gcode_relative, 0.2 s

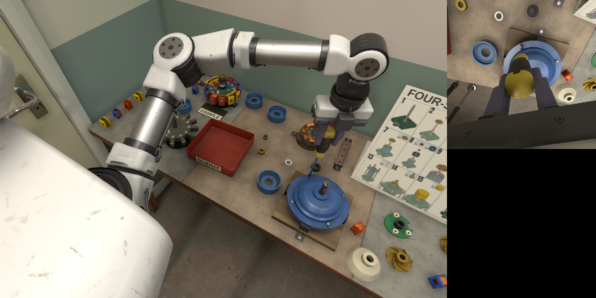R 684 -264 1028, 0 1 -100, 47 -88 -1, 30. Base. Camera 199 -266 1499, 54 34 -77, 53 -85 -1

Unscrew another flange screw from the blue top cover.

G91 G1 X0.1 Y-0.3 Z0.0 A0.4 B-0.3 C24.5 S20.3
